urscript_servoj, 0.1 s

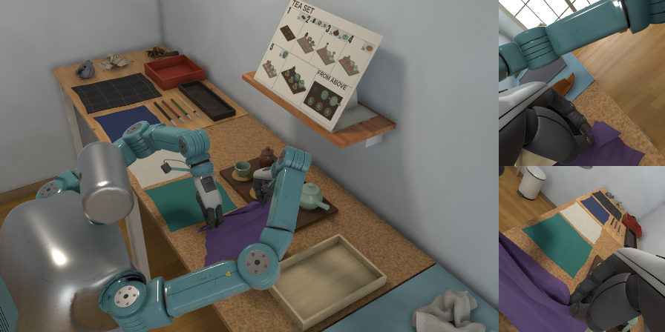R joints 128 31 -70 66 117 -92 -39, 629 -144 208, -1 0 -100, 10 99 0, 0, tips 13 42 122, 20 55 125, 4 57 124. L joints 132 3 -70 86 112 -75 -7, 453 -124 207, 0 2 -100, 10 99 2, 0, tips 17 -46 121, 20 -60 125, 3 -56 125. Torso joints 57. Base. Camera -63 -944 1098, 50 63 -59, 79 -62 1
servoj([2.2286, 0.5422, -1.2213, 1.1547, 2.0349, -1.6139, -0.6798]) # right
rq_move(255) # right
set_thumb([0.013, 0.042, 0.122]) # right
set_index([0.020, 0.055, 0.125]) # right
set_middle([0.004, 0.057, 0.124]) # right
servoj([2.3068, 0.0609, -1.2278, 1.4979, 1.9616, -1.3116, -0.1138]) # left
rq_move(255) # left
set_thumb([0.017, -0.046, 0.121]) # left
set_index([0.020, -0.060, 0.125]) # left
set_middle([0.003, -0.056, 0.125]) # left
set_torso([0.057])
set_base([0.000, 0.000, 0.0000])

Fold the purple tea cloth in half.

servoj([2.2101, 0.5838, -1.2182, 1.1863, 2.0364, -1.6155, -0.6941]) # right
set_thumb([0.018, 0.062, 0.113]) # right
set_index([0.020, 0.039, 0.118]) # right
set_middle([0.004, 0.053, 0.122]) # right
servoj([2.3045, 0.0281, -1.2483, 1.4824, 1.9466, -1.2838, -0.1080]) # left
set_thumb([0.018, -0.061, 0.114]) # left
set_index([0.020, -0.043, 0.118]) # left
set_middle([0.005, -0.048, 0.122]) # left
set_base([0.000, 0.000, -0.0001])
